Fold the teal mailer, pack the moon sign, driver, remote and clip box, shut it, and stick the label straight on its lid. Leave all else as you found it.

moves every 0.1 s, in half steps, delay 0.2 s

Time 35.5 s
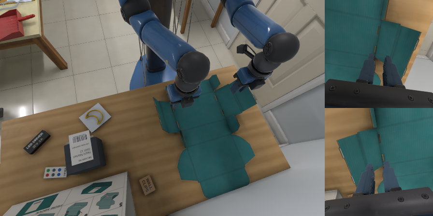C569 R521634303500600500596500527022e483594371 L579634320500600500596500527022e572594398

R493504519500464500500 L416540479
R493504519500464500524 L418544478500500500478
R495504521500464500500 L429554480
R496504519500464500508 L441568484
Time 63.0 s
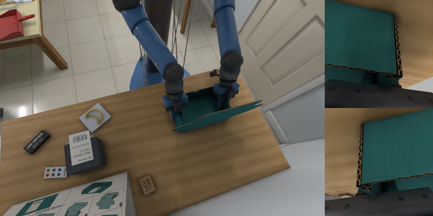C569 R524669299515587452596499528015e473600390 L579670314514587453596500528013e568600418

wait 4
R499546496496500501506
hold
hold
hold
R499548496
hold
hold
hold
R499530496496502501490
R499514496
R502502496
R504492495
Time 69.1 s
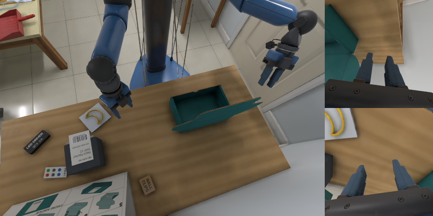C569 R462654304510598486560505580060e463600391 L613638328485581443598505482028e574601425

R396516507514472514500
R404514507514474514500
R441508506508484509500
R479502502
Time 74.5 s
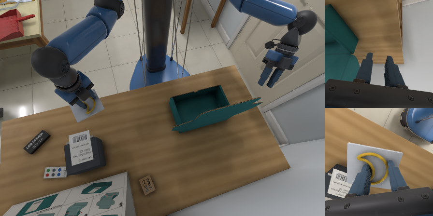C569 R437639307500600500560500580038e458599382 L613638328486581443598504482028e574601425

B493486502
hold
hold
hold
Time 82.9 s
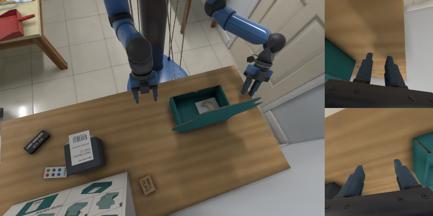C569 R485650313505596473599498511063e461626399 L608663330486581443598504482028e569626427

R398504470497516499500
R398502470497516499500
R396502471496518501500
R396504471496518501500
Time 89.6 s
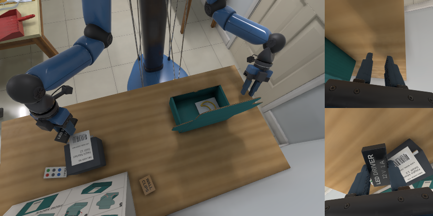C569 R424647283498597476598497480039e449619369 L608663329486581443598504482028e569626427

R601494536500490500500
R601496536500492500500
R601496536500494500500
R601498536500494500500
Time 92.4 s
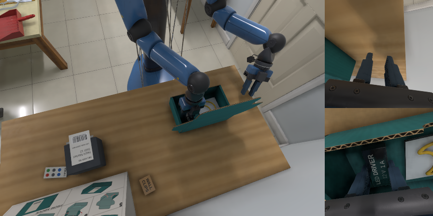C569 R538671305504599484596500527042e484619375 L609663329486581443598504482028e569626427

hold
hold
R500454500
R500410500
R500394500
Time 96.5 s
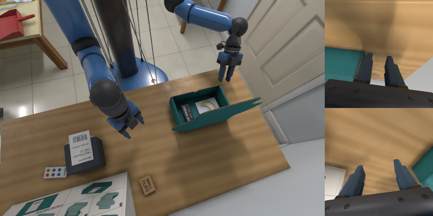C569 R478647282522596485564498577062e433622356 L584663347501581441600504508028e521626431

R409498455496478498500
R409498458495478496500
R407496459495478496500
R406496460498478497500
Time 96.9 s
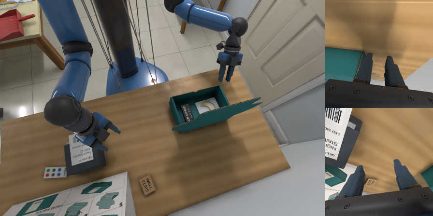C569 R458646271528595486550497586062e427621352 L584663347501581441600504508028e521626431

R404498458498478497500
R407502459496478498500
R407506459496476498500
R407512459497474499500
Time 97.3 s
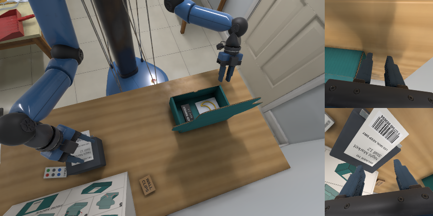C569 R437646262534594489535498594062e419618343 L584663347501581441600504508028e521626431

R412524458498472501500
R418536456499470503500
R422548456498470504500
R432552459499472506500
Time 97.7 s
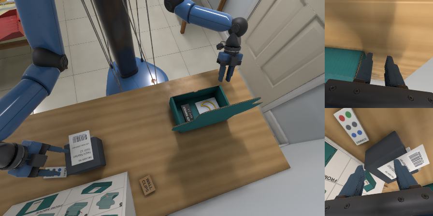C569 R415650251537593496512499599062e408609329 L584663347501581441600504508028e521626431

R459534475499482506500
R486510490
hold
R503498501498500501500
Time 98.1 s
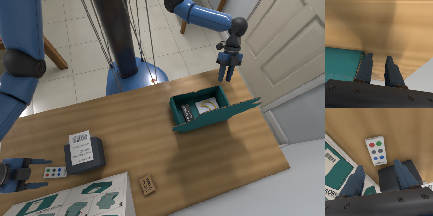C569 R402659244535594502495500600062e403601320 L583663347501581441600504508028e521626431

hold
R500504500
R503520501
R507540503500502500500
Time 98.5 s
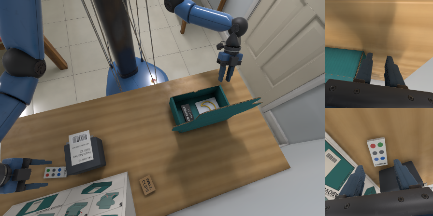C569 R403659244534594501495500600062e404601321 L584663347501581441600504508028e521626431

R508544502
R508538502
R506530501
R506524501
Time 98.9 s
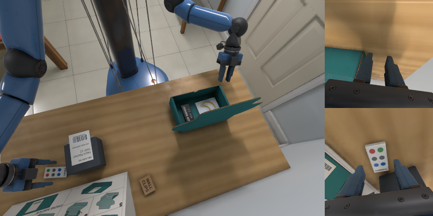C569 R404667244534594501496500600062e404601320 L583663347501581441600504508028e521626431

R503512501
hold
R500500500
R500500500500500500460
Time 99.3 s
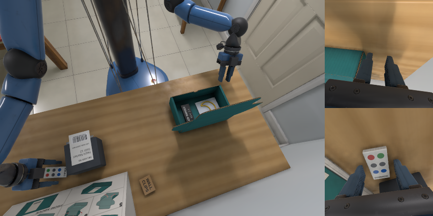C569 R405671245534594501496500600062e405601320 L584663347501581441600504508028e521626431

R500500500500500500460
R500500500500500500460
hold
R500498500500500500460
R500498500500500500460
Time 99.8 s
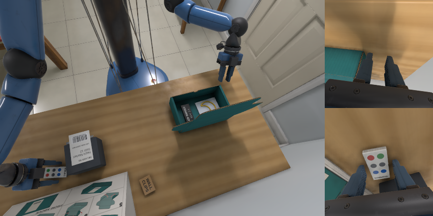C569 R405671245534594501496500600049e405601320 L584663347501581441600504508028e521626431

R500500500500500500490
R500500500500500500490
R500480500500500500490
R499442498
R500432500
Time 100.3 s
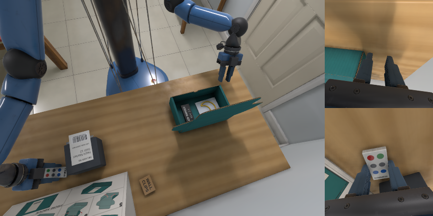C569 R405671245534594502496500600039e405601320 L584663347501581441600504508028e521626431

R499462503
hold
R500500500
hold
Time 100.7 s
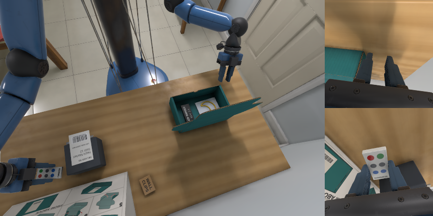C569 R405661245534594501496500600039e405602321 L584663347501581441600504508028e521626431

hold
hold
hold
hold
R503498501
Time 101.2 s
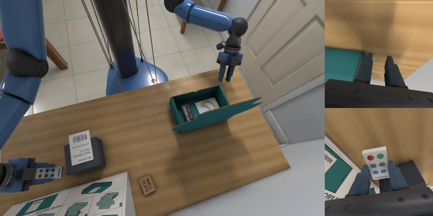C569 R405661245534594502496500600039e405602321 L584663347501581441600504508028e521626431

hold
hold
hold
R513464506492512496500
R526428514484524491500
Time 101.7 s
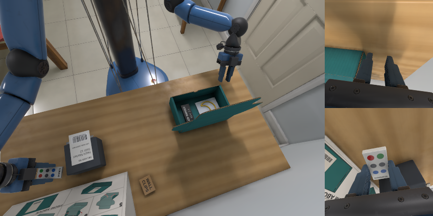C569 R405661245534594502496500600039e405602321 L584663347501581441600504508028e521626431

R538416525482528491500
R551420529484528491500
R565434536490528492500
R578450541494528492500
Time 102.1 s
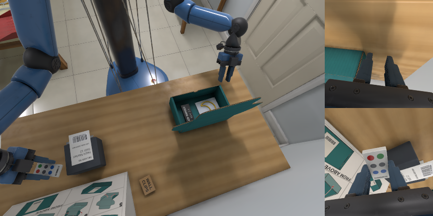C569 R412646248538591485513511598039e408610331 L583663347501581441600504508028e521626431

R585464544497528492500
R587472547498528494500
R588478549501526494500
R588484549502524496500
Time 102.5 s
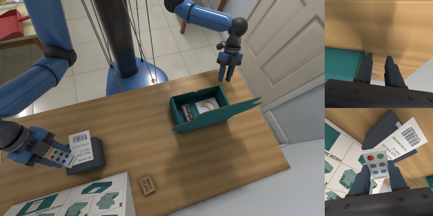C569 R431635259537588471538514592039e417620347 L584663347501581441600504508028e521626431

R588488549504524495500
R591490550504524495500
R590492548504524495500
R590494548502522496500
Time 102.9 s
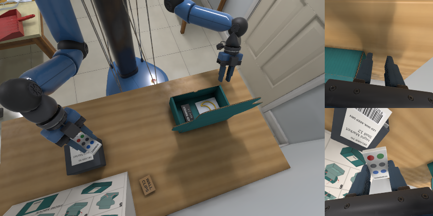C569 R451632270533588466555511583039e423623357 L584663347501581441600504508028e521626431

R590496548503522498500
R591498545505522497500
R592502544505520497500
R593504541505520497500
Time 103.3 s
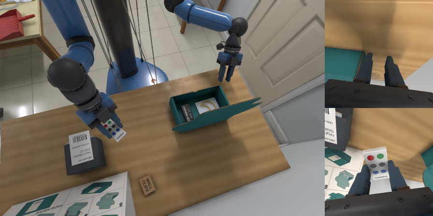C569 R471631280529588463569508572039e428624363 L584663347501581441600504508028e521626431

R593506539503520498500
R593508539503518498500
R595508537506516498500
R594510536506516498500
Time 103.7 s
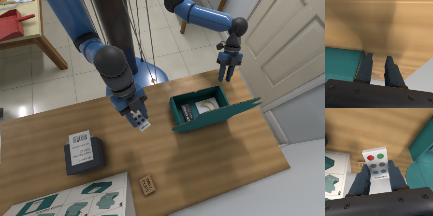C569 R489633288524589461578505562039e433624364 L584663347501581441600504508028e521626431

R594516533504516499500
R596518532504516499500
R595518530504514499500
R595520530504514499500
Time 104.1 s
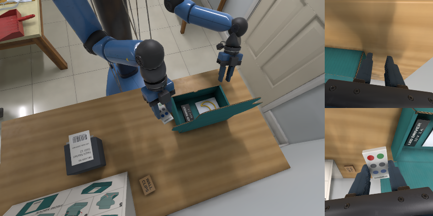C569 R513636297519591462586503550039e446621362 L584663347501581441600504508028e521626431

R595522527506514498500
R595522527506512498500
R595522527504512499500
R593520527506512501500
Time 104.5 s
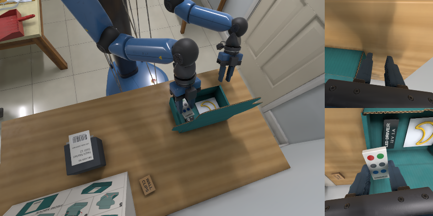C569 R534641303515592464591501541039e459615360 L584663347501581441600504508028e521626431

R563512518504508499500
hold
R500500500
hold
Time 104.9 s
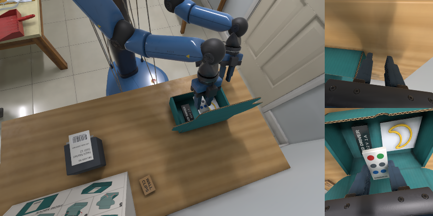C569 R548644307512593465594501535039e469609359 L584663347501581441600504508028e521626431

hold
hold
R543510507503506501500
R579524514504512502500
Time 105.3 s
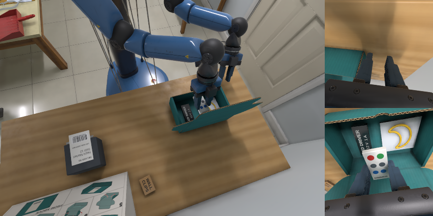C569 R547644307513593465594500535039e469609359 L583663347501581441600504508028e521626431

R574540513503510501500
R547558509502506499500
R521568505
R504568502
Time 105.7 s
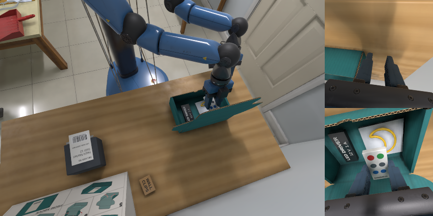C569 R561652309509594467596501529039e480601358 L584663347501581441600504508028e521626431

R498554501501500497500
R500534500501500497513
R500518500
R500504500500500500500
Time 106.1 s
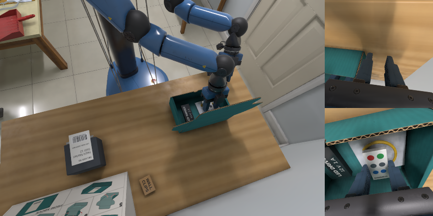C569 R562665310510594467596500528039e483598357 L583663347501581441600504508028e521626431

hold
hold
hold
R500494500
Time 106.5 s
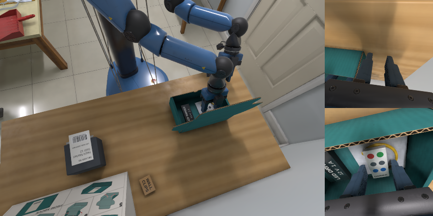C569 R562666310510594467596500528052e483597357 L584663347501581441600504508028e521626431

R500458500
R497420499
R481410493499498498500
R463422484496498498505
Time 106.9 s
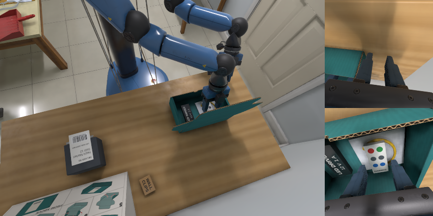C569 R562660309510594467596500528052e482598358 L584663347501581441600504508028e521626431

R436456473493496497500
R416484465492494496508
R407498461492492496500
R404498461492494496503
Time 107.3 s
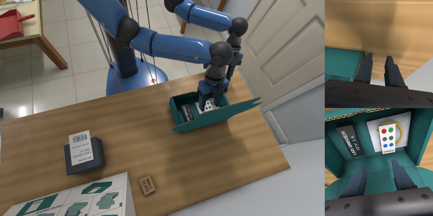C569 R549646304514592464595498531060e470608359 L584663347501581441600505508028e521626431

R404500461491494497500
R407500461489494495503
R409500462491494494500
R409502462492494496503
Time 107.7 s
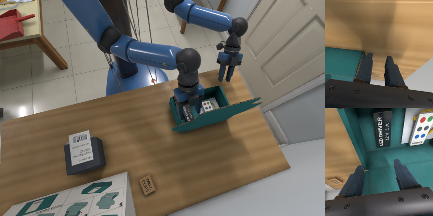C569 R529646296520589459593496537066e453618361 L584663347501581441600504508028e521626431

R408506460491494497500
R411510456491494494500
R419518451491494494500
R429524441492496496500
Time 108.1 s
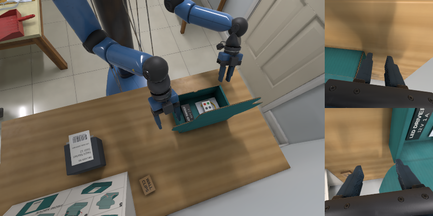C569 R511647288525586455591495541069e441622364 L584663347501581441600504508028e521626431

R448526426493498497500
R464526411492500498500
R477522405490502499500
R482518401491502501500
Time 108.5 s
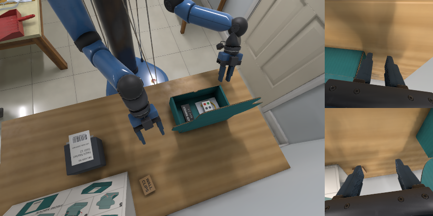C569 R497653271530582450590494544069e434624363 L583663347501581441600504508028e521626431

R485516402491500501500
R486516401491500501500
R488516400491502501500
R491512407491502501500
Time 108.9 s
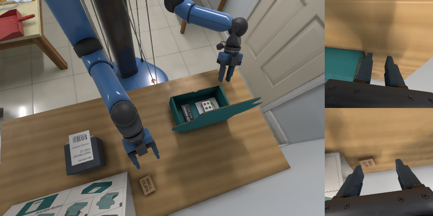C569 R493657251529579446590497544069e436621354 L584663347501581441600504508028e521626431

R494506444
R498500482
R503498501
hold
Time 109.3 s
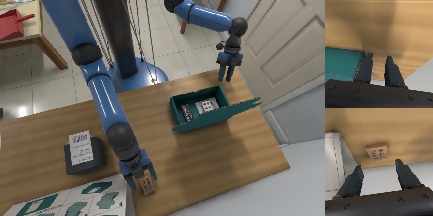C569 R491659235528576442590500543069e440615342 L584663347501581441600504508028e521626431

R503504501
R505528489
R510552479500502500500
R510550479
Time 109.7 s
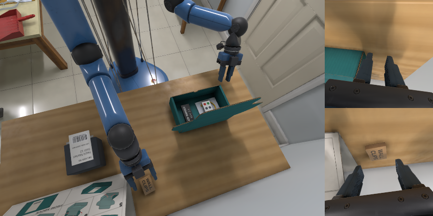C569 R492660235528576442590500543069e440615342 L583663347501581441600504508028e521626431

R507532486
R503512493
R500502500
hold
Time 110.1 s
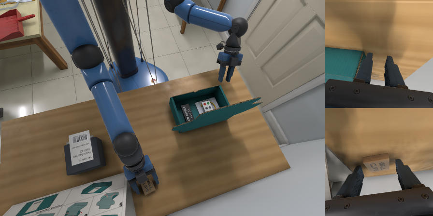C569 R494670231528576442591500542069e442612337 L584663347501581441600504508028e521626431

R500500500500500500460
R502500499500500500460
R502498499500500500460
hold
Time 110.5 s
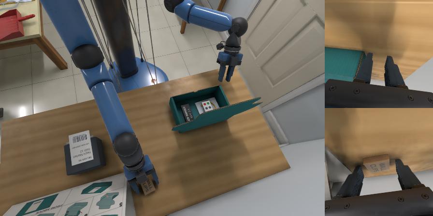C569 R494670231528576442591500542069e443612337 L583663347501581441600504508028e521626431

hold
R498500501500500500460
R498500501500500500460
R500500500500500500490
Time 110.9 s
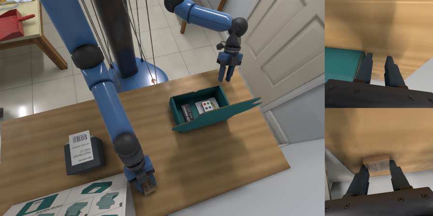C569 R494670231528576442591500542043e443611336 L584663347501581441600504508028e521626431

R500494500500500500490
R500460500500500500490
R500428500
R499446503
R499482503
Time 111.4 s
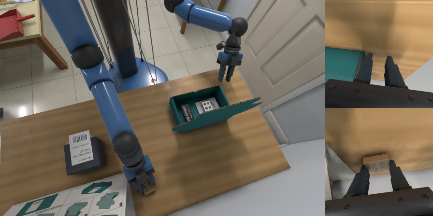C569 R494664231528576441591500542043e442612337 L584663347501581441600504508028e521626431

hold
hold
hold
hold
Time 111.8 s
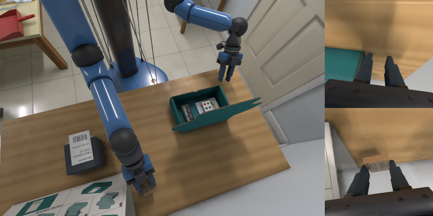C569 R494659232528576442591500542043e442612338 L584663347501581441600504508028e521626431

hold
R502484542499502503500
R505472583
R506468599498502501500
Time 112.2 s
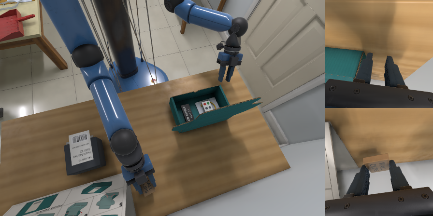C569 R494659232527576442591500542043e442612338 L584663347501581441600504508028e521626431

R509466600498502501500
R512470600499504503500
R517476597499504503500
R521480596
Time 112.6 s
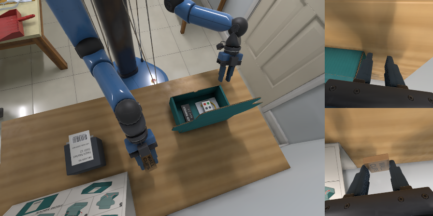C569 R496651257525576440592502540043e437622357 L583663348501581441600504508028e521626431

R525480599500504500500
R531482597
R539486594500504500500
R552490588502506499500
